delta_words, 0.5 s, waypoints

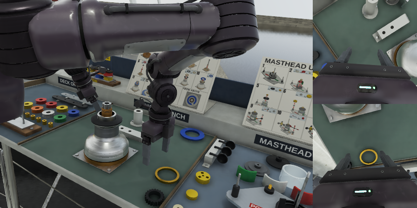R 34 431 662, 0 100 0, 60 0 80, 90. L -209 418 950, 39 91 17, 39 1 -92, 80. Base. Camera 501, 3 37 93, 100 -8 0

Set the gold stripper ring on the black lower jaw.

R right 41 down 32 near 16 tipaway 0 L right 0 B500501500
